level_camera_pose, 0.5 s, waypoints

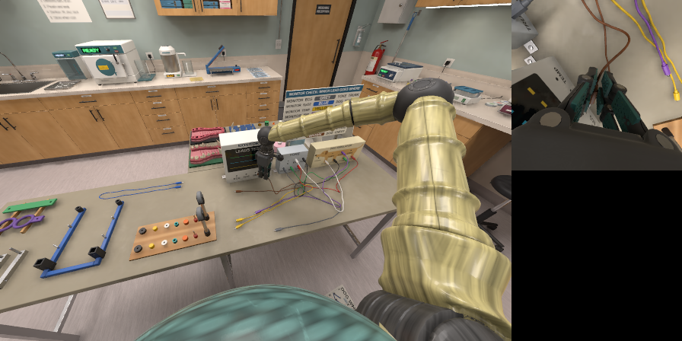R 44 615 653, -2 100 1, -46 0 -89, 11. Base. Head -16 42. Camera 1516, 0 67 74, 100 0 0
R511654413498600501454500411011 B500500500 E500500

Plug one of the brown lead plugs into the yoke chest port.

R541649413499600502414500449000 E501500
